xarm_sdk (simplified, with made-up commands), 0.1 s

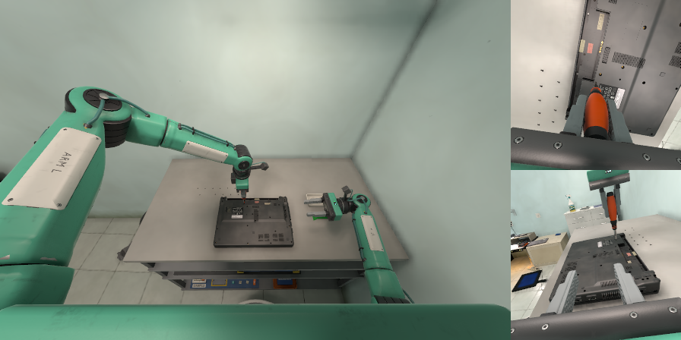R 526 -229 118, -1 99 -12, 100 1 0, 50. L 590 50 150, 3 1 -100, -100 -5 -3, 26. Base. Head 0 46. Camera 137 -2 759, 69 0 -72, 0 -100 0
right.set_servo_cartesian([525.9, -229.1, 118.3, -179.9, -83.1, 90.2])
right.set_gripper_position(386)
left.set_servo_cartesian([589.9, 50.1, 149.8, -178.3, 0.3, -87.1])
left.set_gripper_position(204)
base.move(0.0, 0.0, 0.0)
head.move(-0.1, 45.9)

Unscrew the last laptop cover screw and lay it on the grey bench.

right.set_servo_cartesian([525.6, -228.9, 118.3, -180.0, -83.1, 90.2])
left.set_servo_cartesian([596.0, 83.9, 149.9, -174.4, 3.5, -111.5])
left.set_gripper_position(0)
base.move(-0.1, -0.1, 0.0)
